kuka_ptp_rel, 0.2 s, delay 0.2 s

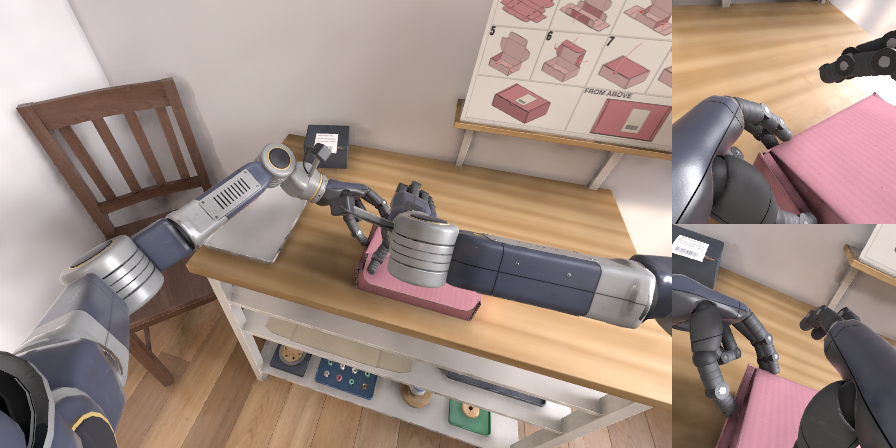R joints 20 82 -91 106 29 -85 105, 524 11 899, 29 23 -93, 95 -20 24, 96, tips 15 -37 106, 21 130 107, 4 130 108, -13 131 105, -31 125 83. L joints 32 65 -72 59 110 -63 4, 571 33 850, -46 -66 -60, -86 49 13, 67, tips 15 -6 125, 24 -88 126, 6 -88 126, -10 -41 66, -22 -39 59. Torso joints 473. Base. Head 12 46. Camera 113 17 1336, 68 14 -72, 21 -98 0

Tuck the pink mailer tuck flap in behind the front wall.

R: PTP_REL {A1 -0.01, A2 -1.02, A3 -1.11, A4 -2.08, A5 -2.68, A6 1.57, A7 0.44}
L: GRIP(65.4)
L: SET_index({index_x 0.0, index_y 1.0, index_z 0.0})
